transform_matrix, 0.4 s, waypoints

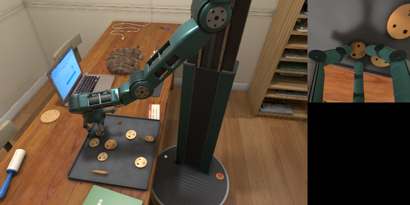R 252 -420 36, 0 0 -100, 100 3 0, 31, tips 0 -24 152, 21 12 152, -20 12 152. Base. Camera 767 122 827, -68 -32 -67, -41 91 -2
matrix: -0.028 1.000 -0.002 0.252 1.000 0.028 -0.004 -0.420 -0.004 -0.002 -1.000 0.036; gripper: 0.031; thumb: 0.000 -0.024 0.152; index: 0.021 0.012 0.152; middle: -0.020 0.012 0.152
base: 0.000 0.000 0.000

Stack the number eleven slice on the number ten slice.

matrix: -0.030 1.000 -0.002 0.252 1.000 0.030 -0.008 -0.420 -0.008 -0.002 -1.000 0.026
